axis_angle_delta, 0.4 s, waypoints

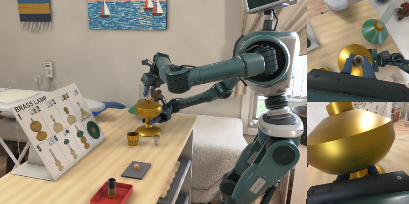R 556 9 58, 45 87 -17, 89 -46 0, 38. L 555 2 205, 41 -34 -84, -64 -77 0, 25. Base. Camera 117 1373 566, 28 -92 -27, -96 -29 0

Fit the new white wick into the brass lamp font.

right position: 0.0 0.0 0.0; gripper: 2.8
left position: 0.0 0.0 0.0; rotation: 0.55 0.83 0.06 0.2; gripper: 4.2
base: 0.0 0.0 0.0
